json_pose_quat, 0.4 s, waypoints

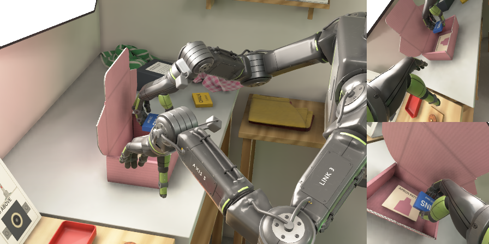R 538 -52 102, 4 0 -100, 100 1 4, 45, tips 15 13 124, 21 72 125, 4 72 125, -13 73 121, -27 68 109. L 471 225 122, 8 -2 -100, -66 74 -7, 96, tips 15 12 123, 21 -106 124, 4 -106 125, -13 -107 122, -28 -104 102. Base. Camera 205 1264 856, 16 -86 -48, -98 -20 3
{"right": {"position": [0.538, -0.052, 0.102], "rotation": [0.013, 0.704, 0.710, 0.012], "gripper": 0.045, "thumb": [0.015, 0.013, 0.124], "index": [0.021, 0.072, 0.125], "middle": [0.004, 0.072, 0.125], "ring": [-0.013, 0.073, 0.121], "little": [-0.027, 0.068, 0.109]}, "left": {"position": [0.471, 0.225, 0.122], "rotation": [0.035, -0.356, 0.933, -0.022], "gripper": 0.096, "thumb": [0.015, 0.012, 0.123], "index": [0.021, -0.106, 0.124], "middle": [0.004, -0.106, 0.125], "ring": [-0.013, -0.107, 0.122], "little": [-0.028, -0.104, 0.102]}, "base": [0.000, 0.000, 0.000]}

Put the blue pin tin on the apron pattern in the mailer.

{"right": {"position": [0.539, -0.053, 0.044], "rotation": [0.013, 0.704, 0.710, 0.013], "gripper": 0.030, "thumb": [0.015, 0.037, 0.120], "index": [0.020, 0.060, 0.122], "middle": [0.004, 0.065, 0.123], "ring": [-0.013, 0.070, 0.121]}, "left": {"thumb": [0.015, 0.012, 0.124], "ring": [-0.012, -0.107, 0.122], "little": [-0.028, -0.105, 0.102]}}
